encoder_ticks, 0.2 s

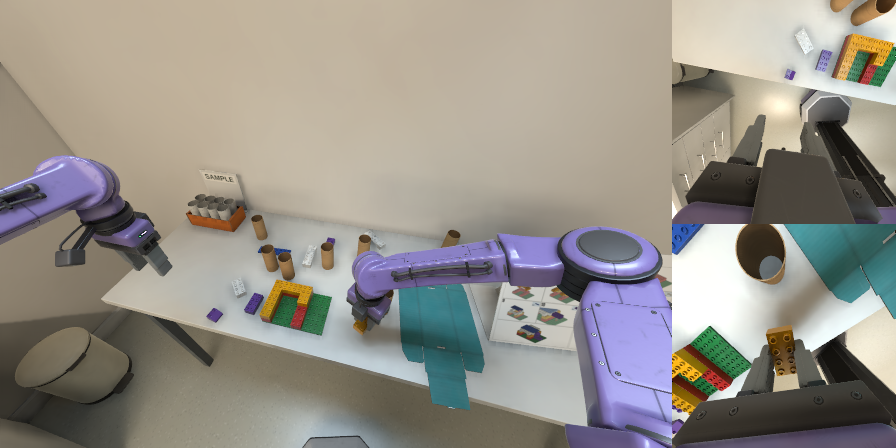R joints 102 33 62 113 -67 -78 -38, 418 -88 105, -1 0 -100, -67 -74 1, 30. L joints 155 68 32 106 -35 -109 46, 458 387 307, 0 0 -100, -26 -97 0, 51. Torso joints 795. Base. Camera 133 -2 716, 73 -2 -68, -3 -100 0
3204,2420,2751,3335,1288,1156,1614,30,3807,2826,2414,3252,1647,811,2574,51,795,0,0,2048

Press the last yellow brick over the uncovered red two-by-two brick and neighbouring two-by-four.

3160,2273,2800,3203,1319,1134,1529,20,3807,2827,2413,3252,1646,812,2574,51,795,0,0,2048
